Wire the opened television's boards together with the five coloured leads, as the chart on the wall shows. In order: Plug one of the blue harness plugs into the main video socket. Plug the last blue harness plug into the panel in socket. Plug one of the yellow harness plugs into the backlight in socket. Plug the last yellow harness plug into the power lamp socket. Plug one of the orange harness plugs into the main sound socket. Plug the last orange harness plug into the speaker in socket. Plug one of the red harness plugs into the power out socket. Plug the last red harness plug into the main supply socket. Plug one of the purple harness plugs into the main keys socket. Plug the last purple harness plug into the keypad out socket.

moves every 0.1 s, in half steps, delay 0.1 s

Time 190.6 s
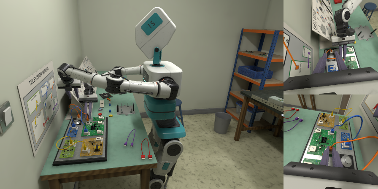C522 R407663533510572431401499485013e449605636 L388622533491583555599499516036e464577472

R500510500e502508500
R501514504
R499520504
R499526506
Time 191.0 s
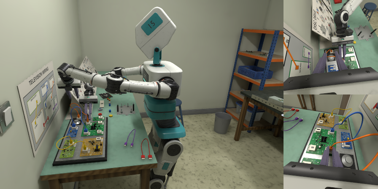C522 R407664533510570429401499485013e449606637 L388621533491583555599499516036e464577472

R500532508
R498536509
R498536509
R498528509508502500500
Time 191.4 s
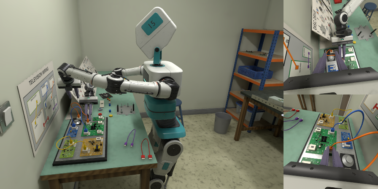C522 R407666533510568427401499485013e450609637 L388621533491583555599500516036e464577472

R499522506
R498516502
R500510500
R500506500
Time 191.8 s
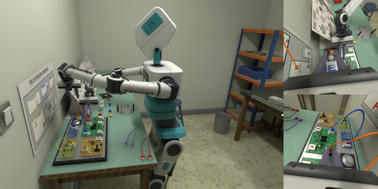C522 R407666533510569428401499485013e450608637 L388622533491583555599499516036e464577472

R500504500
hold
hold
R500504500502500500513
hold
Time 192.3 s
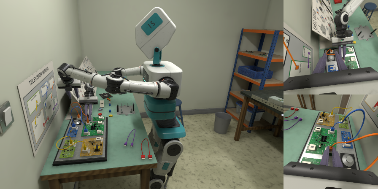C522 R407666533510570429401499486013e449607636 L388622533491583555599499516036e464577472

hold
hold
R498490511
R496470530
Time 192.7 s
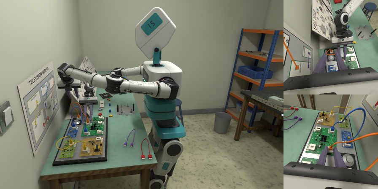C522 R407666533510571430401500486026e449607636 L388622533491583555599499516036e464577472

R491448551
R490434566e515464548
R491424570e517460547
R492416563e518462541
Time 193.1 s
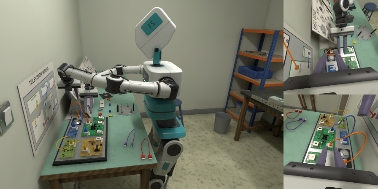C522 R405654545509571430401499486026e452602644 L388622533491583555599499516036e464577472

R492406547500498500510e513460528
R495398524e502458510
R499406506e498460500
R502426500500500498500e497470497
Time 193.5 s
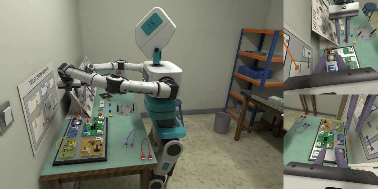C522 R404633553509571430401499485036e454593650 L388622533491583555599499516036e464577472

R502454498e497480495
R500482498
hold
hold
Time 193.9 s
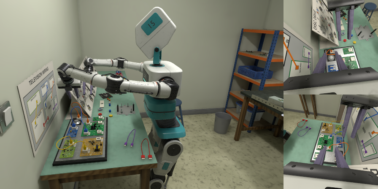C522 R404625553510570430401499485036e454588650 L388622533491583555599499516036e464577472

R500500500
B496500500
B485500500
B469500500
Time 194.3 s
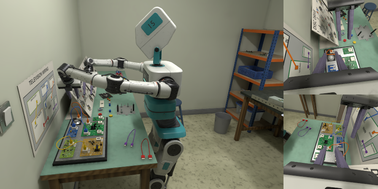C522 R405625553510570430401500485036e454588650 L389622533492583555599499516036e465577472

B455500500
B447500500
B446500500
B451500500
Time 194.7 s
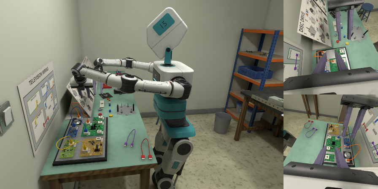C522 R425625556510570430401499485036e471589652 L409621536491583555599499516036e482577475

B461500499
B475500499
hold
hold
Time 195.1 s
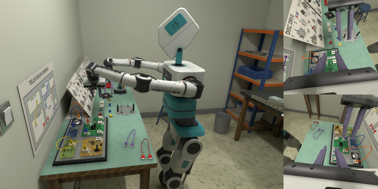C522 R441624559509570430401499486036e489589655 L424621539491583555599500516036e500577477

hold
hold
hold
hold
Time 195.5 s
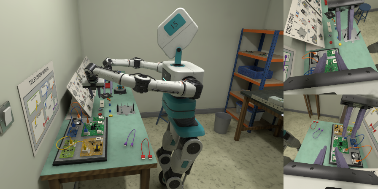C522 R439625559510570430401499486036e489589655 L423622539491583555599499516036e499577477

hold
E503500
E519501
E548503
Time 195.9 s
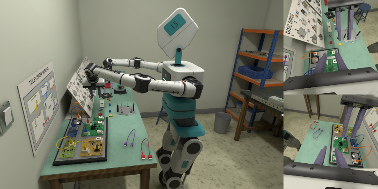C522 R440625559510570430401499486036e489589655 L423622539492583555599499516036e499577477

E582506
E612508
E632510
E638510
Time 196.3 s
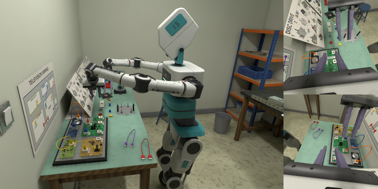C522 R440625559510570430401499486036e489589655 L423622539492583555599499516036e499577477

E630509
E609508
E576506
hold
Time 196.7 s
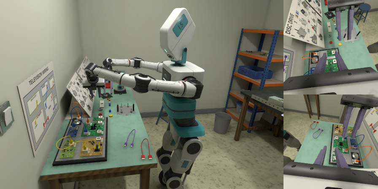C522 R440625559510570430401499486036e489589655 L423622539492583555599499516036e499577477

hold
hold
hold
hold
hold
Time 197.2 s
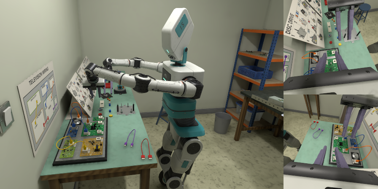C522 R440625559510570430401499486036e489589655 L423622539492583555599499516036e499577477

hold
R500500500500500500506 L511504469497500500495
L528508435493500499500
L550516408480502497500
L571524398469504494500e538476422
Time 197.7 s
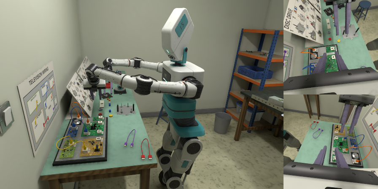C522 R440625559510570430401499486036e489589655 L427623529492585551599500516035e501577470

L586532402462502493500e545466426
L595538408459502493500
L600544417458504491500
L602546424456504490500
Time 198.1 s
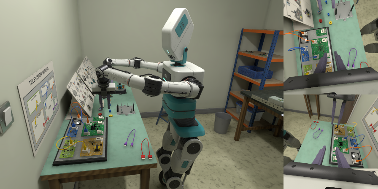C522 R440625559510570430401499486042e489589655 L446631508496597525599501515031e511571453

L603546431455504491500e534476469
L606548436455504491500e528476477
L608550441455502491500
L606552442453502493500
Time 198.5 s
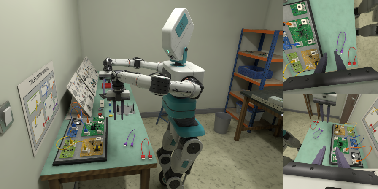C522 R440625559510570430401499485042e489588655 L469641493501600492599500512031e519567445

L605552443453502493500
L603554448453504493500e487496516
L600556451453504493500
L596558452453502493500
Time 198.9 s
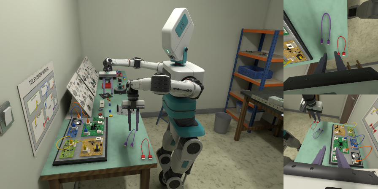C522 R440625559510570430401499486042e489589655 L492653481503591459600501510031e520566444

L591562452453502493500
L581562453455502494500
L557554460466502497500
L531544469479502499500
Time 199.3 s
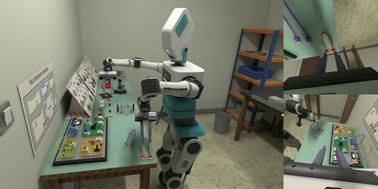C522 R440625559510570430401499486042e489588655 L510666471505572431600500508031e510574454

L514524483490500499500
L504508496
hold
hold
L500502489
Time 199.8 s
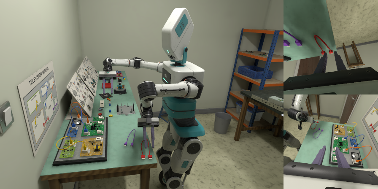C522 R440625559510570430401499486042e489588655 L513671468505567426600500507031e506580458

L501506476
L503510469
L503512469e511494483
L501518473e507502490
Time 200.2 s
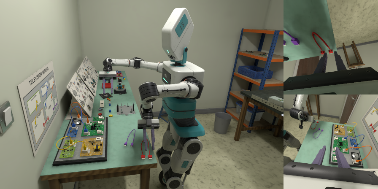C522 R440625559510570430401499486042e489589655 L513672463506567426600500508031e508580455

L501522479
L501522484
L500516492
L500508497
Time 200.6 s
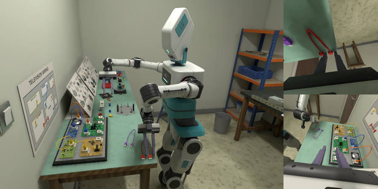C522 R440625559510570430401499486042e489588655 L514676458506567426600500508031e510581452

hold
hold
L501500501500498500469
hold
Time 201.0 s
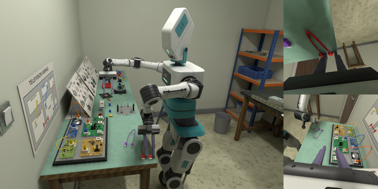C522 R440625559510570430401499486042e489588655 L514677458506567426600500508031e510582452

hold
hold
hold
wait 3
R504506493 L500484500503502500500
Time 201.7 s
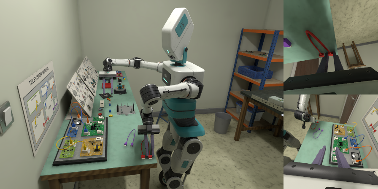C522 R440625559510570430401499486042e489588655 L514677458506567426600500508020e510582452

R510512484 L499462499508500500500
R516518479 L496436493518498501500
R517520475501500501500 L493420484528498503500e608436407
R518520473503500500500 L489414475534500503500e646458391
